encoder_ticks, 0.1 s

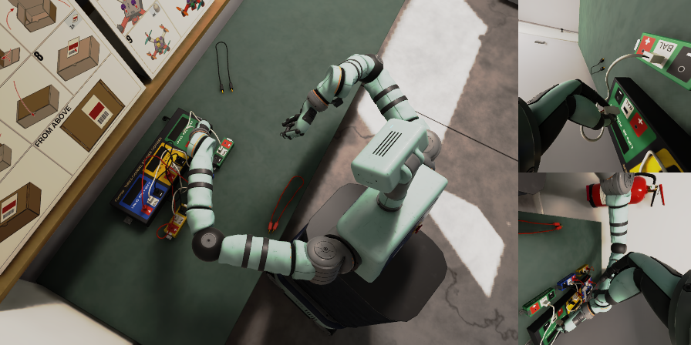R joints 96 43 -33 115 120 -87 -13, 425 40 292, 56 33 -76, -50 86 0, 10, tips 12 24 105, 13 55 105, 5 36 62. L joints 87 61 -68 87 91 -48 -19, 683 168 84, 52 17 -83, -33 94 -1, 5, tips 13 -29 104, 13 -55 106, 5 -38 53. Torso joints 171. Base. Camera 156 547 1333, 20 -32 -93, -72 -69 8
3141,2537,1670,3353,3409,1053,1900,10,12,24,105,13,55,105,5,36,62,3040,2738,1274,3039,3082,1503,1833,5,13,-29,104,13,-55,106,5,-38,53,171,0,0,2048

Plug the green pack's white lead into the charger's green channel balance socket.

3141,2537,1670,3353,3409,1053,1900,10,12,24,104,13,55,105,5,36,62,3049,2733,1257,3056,2990,1485,1999,0,13,-38,101,15,-44,103,5,-38,52,171,0,0,2048
